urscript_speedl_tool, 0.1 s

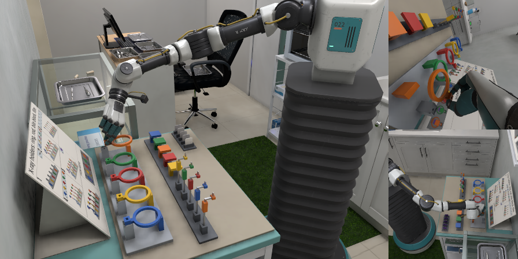R -307 569 976, -50 83 -25, 39 -4 -92, 5, tips 16 32 124, 16 60 126, 7 45 63, -10 43 56, -22 41 51. Base. Camera 686, 0 48 88, 100 1 0

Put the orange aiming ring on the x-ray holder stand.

speedl(in_tool([0.013, -0.074, 0.037, 0.00, 0.00, 0.00]), a=5)
rq_move(255)
set_thumb([0.000, 0.000, 0.000])
set_index([0.000, 0.000, 0.000])
set_middle([0.000, 0.000, 0.000])
set_ring([0.000, 0.000, 0.000])
set_little([0.000, 0.000, 0.000])
set_base([0.000, 0.000, 0.00])
